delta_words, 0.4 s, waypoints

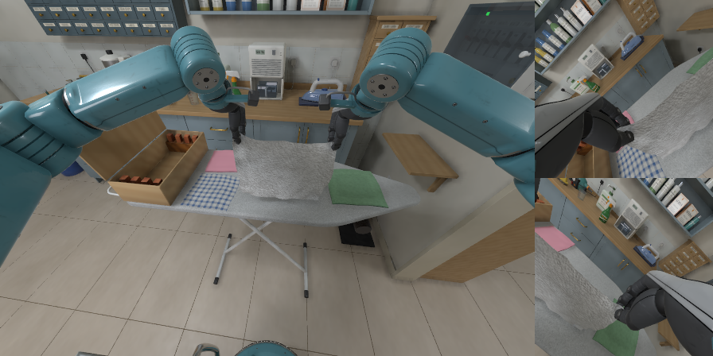R 174 253 395, 0 100 0, 11 0 99, 0, tips 15 44 122, 22 53 125, 4 52 124. L -79 253 428, 0 100 0, -12 0 -99, 0, tips 16 -42 123, 22 -54 125, 4 -50 123. Base. Head 6 43. Camera 1396, 0 68 73, 100 0 0

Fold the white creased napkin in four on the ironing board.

R right 1 down 1 away 1t502513494i498490496m500496498 L left 1 down 1 away 1 tipaway 0t501484493i498512495m500501499 B500500500
